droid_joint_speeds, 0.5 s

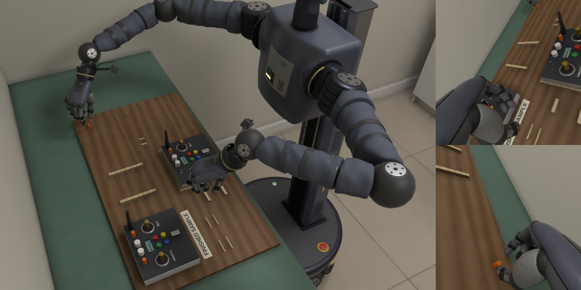R joints 88 49 -103 64 123 -44 -45, 668 -312 55, 4 4 -100, 71 70 5, 11, tips 15 28 125, 16 65 125, 6 43 74, -10 40 66, -22 39 60. L joints 104 72 -104 128 77 -52 25, 456 214 138, 0 0 -100, -81 59 0, 23, tips 15 -28 125, 23 -66 126, 7 -66 125, -10 -40 66, -22 -39 60. Torso joints 628. Base. Camera 764 894 1018, -32 -64 -69, -90 44 1

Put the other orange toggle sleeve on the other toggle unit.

[-0.09, -0.02, 0.03, -0.03, 0.00, 0.05, -0.04, 0.99, -0.001, 0.015, 0.000, 0.000, -0.015, 0.000, 0.000, 0.000, 0.000, 0.000, 0.000, 0.000, 0.000, 0.000, 0.000, 0.00, 0.00, 0.00, 0.00, 0.00, 0.00, 0.00, 0.77, 0.000, 0.000, 0.000, 0.000, 0.000, 0.000, 0.000, 0.000, 0.000, 0.000, 0.000, 0.000, 0.000, 0.000, 0.000, 0.000, 0.000, 0.000, 0.000]
